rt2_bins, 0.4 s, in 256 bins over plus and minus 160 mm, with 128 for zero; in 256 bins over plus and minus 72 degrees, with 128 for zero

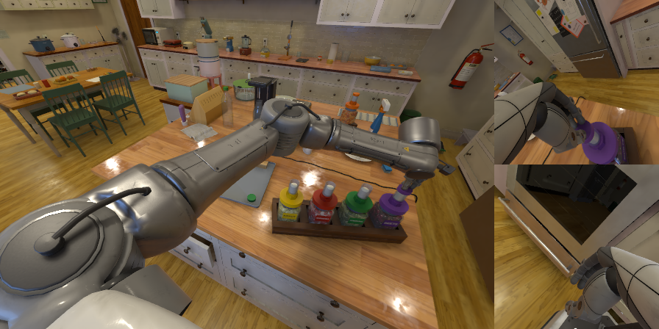R -20 -318 472, 1 1 -100, -93 -37 -1, 30, tips 15 28 134, 25 74 135, 6 74 135, -11 74 131. L 773 -130 1153, 1 0 -100, -87 50 -1, 9, tips 17 -38 133, 25 -63 135, 7 -64 135, -11 -44 71. Base. Head 35 40. Camera 118 49 1604, 63 44 -64, 57 -82 0

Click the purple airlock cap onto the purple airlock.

0 128 128 128 128 128 128 182 128 128 128 128 128 128 128 128 128 128 128 128 128 128 134 128 128 127 211 127 132 128 127 124 128 128 124 128 128 128 128 128 128 128 128 128
